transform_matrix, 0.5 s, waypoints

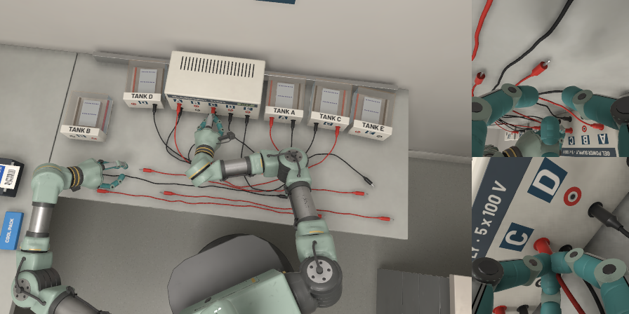R 625 -156 75, 78 -46 -42, -37 20 -91, 0, tips 0 -5 142, 5 3 143, -5 3 142. L 571 191 86, 4 -64 -77, 85 43 -31, 25, tips 0 20 147, 18 -10 146, -18 -11 147. Base. Camera 187 -58 1242, 23 -10 -97, -39 -92 0
right matrix: -0.499 -0.369 0.784 0.625 -0.866 0.202 -0.457 -0.156 0.010 -0.907 -0.421 0.075; gripper: 0.000; thumb: 0.000 -0.005 0.142; index: 0.005 0.003 0.143; middle: -0.005 0.003 0.142
left matrix: -0.532 0.846 0.042 0.571 0.634 0.431 -0.641 0.191 -0.561 -0.315 -0.766 0.086; gripper: 0.025; thumb: 0.000 0.020 0.147; index: 0.018 -0.010 0.146; middle: -0.018 -0.011 0.147
base: 0.000 0.000 0.000

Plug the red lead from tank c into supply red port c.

right matrix: -0.507 -0.365 0.781 0.623 -0.862 0.202 -0.465 -0.155 0.012 -0.909 -0.417 0.075; thumb: 0.000 -0.010 0.142; index: 0.005 0.003 0.141; middle: -0.005 0.002 0.141
left matrix: -0.529 0.848 0.027 0.571 0.641 0.420 -0.643 0.191 -0.557 -0.322 -0.766 0.086; gripper: 0.026; index: 0.018 -0.010 0.147; middle: -0.018 -0.010 0.147
